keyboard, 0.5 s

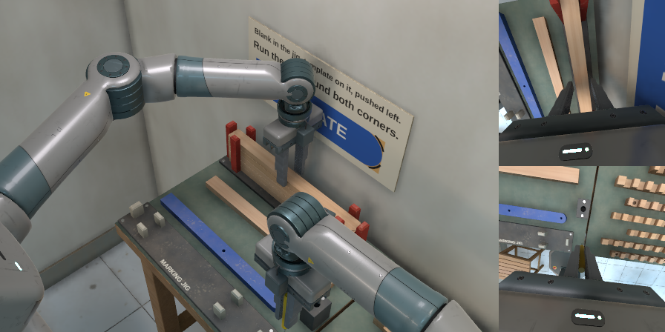R 60 926 529, -2 100 -2, 66 0 -75, 12. L 87 953 899, 1 100 0, 75 0 66, 44. Base. Camera 1861, 0 72 70, 100 1 0

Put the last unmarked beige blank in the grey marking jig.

R> x12 L> a44 f15 s62 q1
